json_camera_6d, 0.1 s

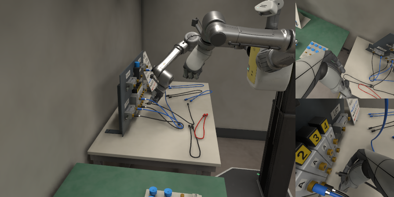R 10 38 1725, -55 84 4, 15 5 99, 0, tips 18 39 122, 19 62 123, 7 49 67, -11 47 60. L 194 -110 1069, 24 35 90, 66 -74 11, 12, tips 16 -30 122, 18 -71 123, 6 -47 80, -11 -43 71. Base. Camera 759, 0 -93 -37
{"right": {"position": [0.010, 0.038, 1.725], "rotation": [-0.823, -0.547, 0.153, 0.152, 0.047, 0.987], "gripper": 0.000, "thumb": [0.018, 0.039, 0.122], "index": [0.019, 0.062, 0.123], "middle": [0.007, 0.049, 0.067], "ring": [-0.011, 0.047, 0.060]}, "left": {"position": [0.194, -0.110, 1.069], "rotation": [-0.707, -0.574, 0.415, 0.664, -0.740, 0.108], "gripper": 0.012, "thumb": [0.016, -0.030, 0.122], "index": [0.018, -0.071, 0.123], "middle": [0.006, -0.047, 0.080], "ring": [-0.011, -0.043, 0.071]}, "base": [0.000, 0.000, 0.000]}

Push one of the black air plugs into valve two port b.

{"right": {"position": [0.004, 0.040, 1.726], "rotation": [-0.821, -0.549, 0.156, 0.148, 0.059, 0.987], "gripper": 0.000, "thumb": [0.021, 0.064, 0.110], "index": [0.024, 0.038, 0.108], "middle": [0.007, 0.049, 0.067], "ring": [-0.011, 0.046, 0.060]}, "left": {"position": [0.194, -0.110, 1.069], "rotation": [-0.706, -0.573, 0.415, 0.664, -0.740, 0.109], "gripper": 0.012, "thumb": [0.016, -0.030, 0.122], "index": [0.018, -0.070, 0.123], "middle": [0.006, -0.047, 0.080], "ring": [-0.011, -0.043, 0.071]}, "base": [0.000, 0.000, 0.000]}
